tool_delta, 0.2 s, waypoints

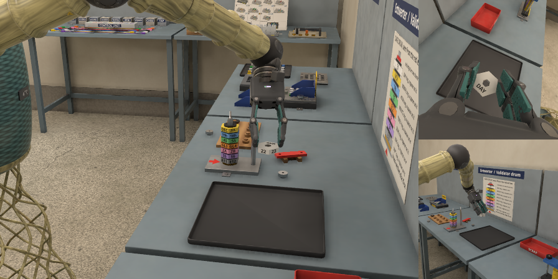R 137 413 1087, -2 74 -67, -100 1 3, 47. Base. Camera 591, 0 36 93, 100 1 0

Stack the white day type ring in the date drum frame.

R438541406491500509490 B500500500
